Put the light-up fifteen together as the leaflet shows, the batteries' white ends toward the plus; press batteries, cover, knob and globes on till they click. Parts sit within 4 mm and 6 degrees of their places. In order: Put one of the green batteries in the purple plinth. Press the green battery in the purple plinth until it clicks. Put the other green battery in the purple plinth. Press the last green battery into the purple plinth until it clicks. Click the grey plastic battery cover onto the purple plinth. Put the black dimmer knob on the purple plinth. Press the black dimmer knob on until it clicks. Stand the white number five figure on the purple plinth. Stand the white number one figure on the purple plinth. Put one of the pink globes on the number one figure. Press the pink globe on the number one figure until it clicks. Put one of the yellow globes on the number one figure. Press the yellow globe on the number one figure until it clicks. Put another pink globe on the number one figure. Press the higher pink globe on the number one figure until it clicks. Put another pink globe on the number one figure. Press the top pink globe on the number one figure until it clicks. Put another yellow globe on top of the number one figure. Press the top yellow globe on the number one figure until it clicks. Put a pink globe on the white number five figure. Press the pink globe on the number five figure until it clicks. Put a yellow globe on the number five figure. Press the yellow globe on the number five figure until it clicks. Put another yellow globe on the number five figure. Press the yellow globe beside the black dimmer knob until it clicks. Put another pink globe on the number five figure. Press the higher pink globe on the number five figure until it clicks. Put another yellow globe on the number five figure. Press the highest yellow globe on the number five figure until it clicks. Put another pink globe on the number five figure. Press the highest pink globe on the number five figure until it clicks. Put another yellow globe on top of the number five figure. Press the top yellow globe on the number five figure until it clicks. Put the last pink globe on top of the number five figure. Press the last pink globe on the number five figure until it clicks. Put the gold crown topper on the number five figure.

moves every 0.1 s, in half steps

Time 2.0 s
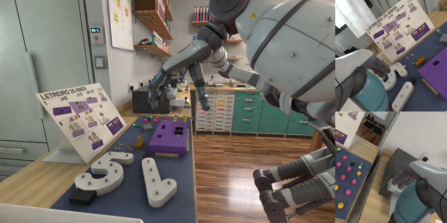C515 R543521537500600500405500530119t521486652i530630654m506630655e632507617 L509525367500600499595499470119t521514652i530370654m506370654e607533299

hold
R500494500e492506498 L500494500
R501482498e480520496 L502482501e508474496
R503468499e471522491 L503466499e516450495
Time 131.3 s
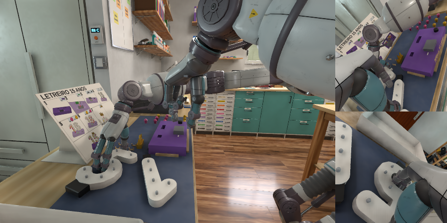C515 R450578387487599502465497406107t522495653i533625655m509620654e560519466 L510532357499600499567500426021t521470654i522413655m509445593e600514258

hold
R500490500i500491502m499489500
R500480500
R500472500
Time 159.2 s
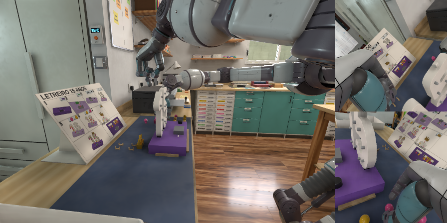C515 R495574489519594472420498440016t522533653i523584655m508554593e609514561 L483516420499600499584500445000t530445600i526439654m508445593e559485307

R498522500 L503556495502498500500i501504499
L506554497
L514538498500500500500i500501500e504514487
R502500500 L520518495e508500485
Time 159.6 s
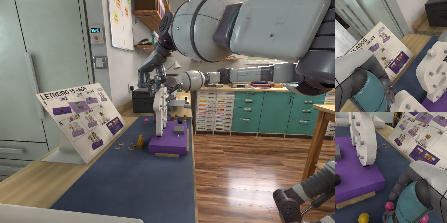C515 R495576489519594472420498440016t522533653i523584655m508554593e609515560 L485526419499600499584500446000t530445600i526441653m508445593e559491304

L518502495i500499500
L514498498i500499500
L508500501
Lt500499500
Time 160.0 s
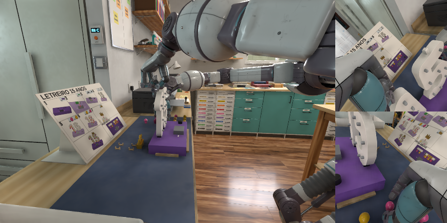C515 R495576489519594472420498440016t522533653i523584655m508554593e609515560 L487526418499600499584501446000t530446600i526441653m508445593e560490302

hold
L500500500
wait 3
R500498500 L502500500
hold
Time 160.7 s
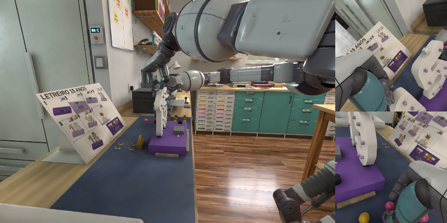C515 R495576489519594472420498440016t522533653i523584655m508554593e609515560 L487526418499600499584500446000t530446600i526441653m508445593e560490302

hold
hold
Rt500503500i500496500
Rt500506500i501494500
Ri501493500
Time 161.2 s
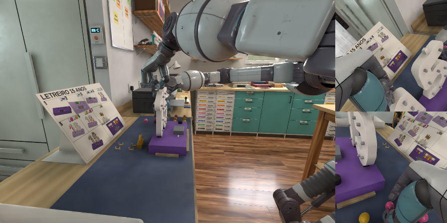C515 R495576489519594472420498440010t522536653i524579655m508554593e609515560 L487526418499600499584500446000t530446600i526441653m508445593e560490302

Rt500505500i501493500
Rt499505500i500494500
Rt500501499i500497499m500500499
Rt501505498i501494498m500500498
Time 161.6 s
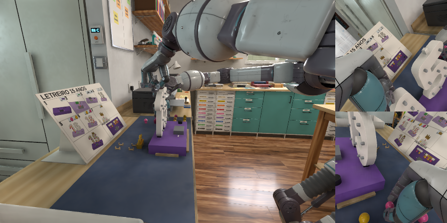C515 R495576489519594472420498440007t521538654i524576655m508554593e609515560 L487526418499600499584500446000t530446600i526441653m508445593e560490302

Rt501510497i501490497m500499496
R500496500t502513496i502489496m500499496
R500486500t501512497m500500496
R504468497500500502500t501512497i502488496m500500496
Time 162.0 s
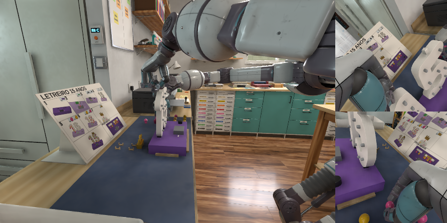C515 R495574489519594472420498440005t521539653i524575655m508554588e610515560 L487526418499600499584500446000t530446600i526441653m508445593e560490302

R517444492503498506500m500500496e516468514
R538424481508494513500m500500496e534456526
R568414466516488524500e554452537
R590424449523484535500t502512497m500500496e566456541
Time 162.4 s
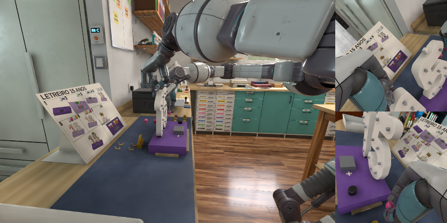C515 R505559484507598481424493435005t521539653i524575655m509554584e616507566 L487526418499600500584500446000t530446600i526441653m508445593e560490302

R597444432529478548500e570462539
R591466418532474556500m500500496e554472527
R573488413532474556500
R554502412532474554500m500501498 Li500498501
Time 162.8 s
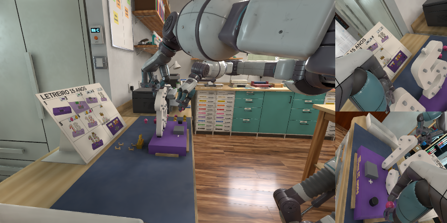C515 R520552470473596501439484422005t521539653i524575655m509554580e628501572 L488525418499600499584500446000t530446600i526441653m508445593e560490302

R531506403532474554500 Li499498501
R513506395532474554500 Li499499500
R498510387532474556500e423536456 Li500501500
R487516379534474558500e407548442
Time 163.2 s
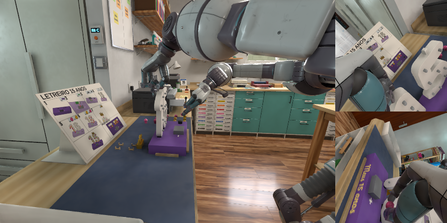C515 R521553445432572515465486407005t521539653i524575655m509555579e617506566 L487526419499600499584500446000t530445600i526440654m508445593e560490302

R474526376532474556500e401566427
R461538382530476552500e408576424 Li500502499
R448550402525480545500e423572424
R441550426519484538500 Li500500501
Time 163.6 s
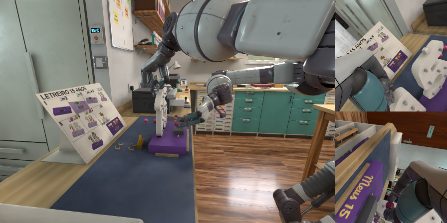C515 R512560422410541514484497401005t521539653i524575655m509555579e598520550 L487526418499600499584500446000t530445600i526441653m508445593e560490302

R445540455514490524500 Li500498501
R459528484 Li500500501
R476514501
R489506506500500502500
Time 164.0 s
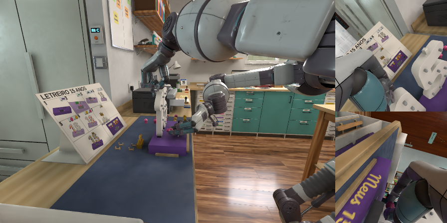C515 R505564418407534513487500401005t521539653i524575655m509555579e593527544 L487526418499600499584500446000t530445600i526441653m508445593e560490302

hold
hold
hold
hold
R498500502
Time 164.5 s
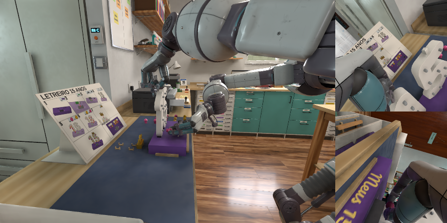C515 R504565418407533513487500401005t521539653i524575655m509555579e593527544 L487526418499600499584500446000t530445600i526440653m508445593e560490302

hold
hold
R498502500
R492504503
R487504506
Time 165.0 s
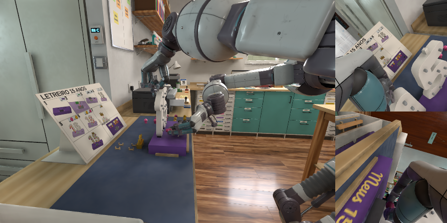C515 R504565418407533513487500401005t521539653i524575655m509555579e593527544 L487526418499600499584500446000t530445600i526440653m508445593e560490302

R481502507
R480500503 Li500501500
Li500502499
R492500501 Li500501500
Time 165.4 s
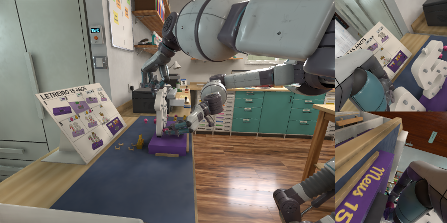C515 R500565419407533513487500401005t521539653i524575655m509555579e593527544 L487526418499600499584500446000t530445600i526441653m508445593e560490302

Li500501500
Li500502500
Li500501500
hold
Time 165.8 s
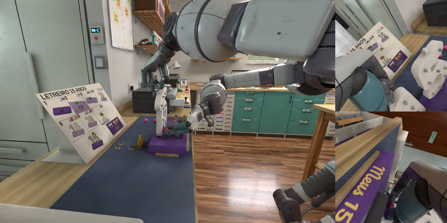C515 R500565419407533513487500401005t521539653i524575655m509555579e593527544 L487526418499600499584500446000t530445600i526441653m508445593e560490302

Li500501500
Rt502507498i501494498 Li500501500
Rt500501500i500499500 Li500499500
Rt500499500i500501500 Li500501500
hold
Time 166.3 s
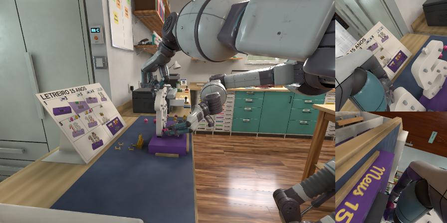C515 R500565419407533513487500401007t521538653i524576655m509555579e593527544 L487526418499600499584500446000t530445600i526440654m508445593e560490302

Rt500499500i500501500
Rt500499500 Li500502500
Rt500496500i499504500 Li500501500
Li500499500
Rm500500501 Li500501500
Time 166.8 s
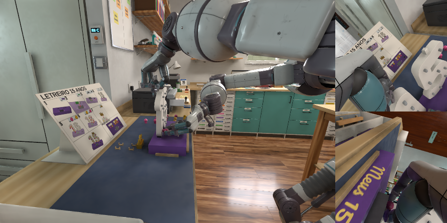C515 R500565419407533513487500401012t521535653i523580655m509555579e593527544 L487526418499600499584500446000t530445600i526441654m508445593e560490302

Rt500499500i500502500m500498504
R506498499m500499509
R520496497m500499507e503494506
R529498490m500500504e498494500
